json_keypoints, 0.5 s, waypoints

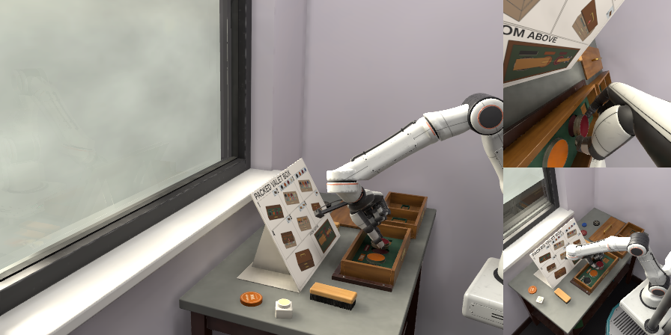R 465 118 55, -50 -26 -82, 46 -89 0, 29, tips 21 33 176, 22 102 178, 9 64 89, -14 60 79, -31 60 72. Base. Camera -90 1534 703, 58 -77 -27, -80 -60 1
{"arm": {"points": [525.0, 149.0, 154.2, 453.4, 139.7, 55.3, 476.1, 96.0, 55.2], "thumb": [21.3, 32.7, 176.3], "index": [21.8, 102.3, 178.1], "middle": [9.3, 64.3, 89.3], "ring": [-14.2, 59.9, 79.5], "little": [-31.2, 59.7, 72.1]}, "base": [0.0, 0.0, 0.000]}

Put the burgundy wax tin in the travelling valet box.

{"arm": {"points": [527.3, 152.2, 141.1, 456.9, 131.4, 44.7, 472.6, 101.1, 45.8], "thumb": [22.0, 41.3, 174.9], "index": [22.5, 93.8, 176.1], "middle": [9.3, 64.4, 89.3], "ring": [-14.5, 59.5, 79.9], "little": [-30.7, 59.7, 72.1]}}
